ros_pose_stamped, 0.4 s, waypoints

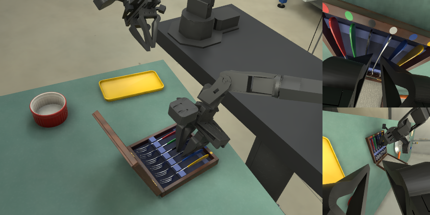R 424 -218 179, 17 74 -65, -5 67 74, 26. L 457 3 21, 48 0 -88, -7 100 -4, 16. Camera 773 356 606, -42 -59 -69, -85 53 6
right_pose: {position: {x: 0.4239, y: -0.2176, z: 0.1786}, orientation: {x: 0.011, y: 0.909, z: 0.407, w: 0.089}}
right_gripper: {position: 0.0259}
left_pose: {position: {x: 0.4566, y: 0.0030, z: 0.0214}, orientation: {x: -0.038, y: 0.968, z: -0.009, w: 0.247}}
left_gripper: {position: 0.0159}

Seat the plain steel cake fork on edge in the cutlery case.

right_pose: {position: {x: 0.4245, y: -0.2172, z: 0.1789}, orientation: {x: 0.012, y: 0.910, z: 0.405, w: 0.085}}
left_pose: {position: {x: 0.4518, y: 0.0061, z: 0.0487}, orientation: {x: -0.039, y: 0.968, z: -0.009, w: 0.247}}
left_gripper: {position: 0.0229}
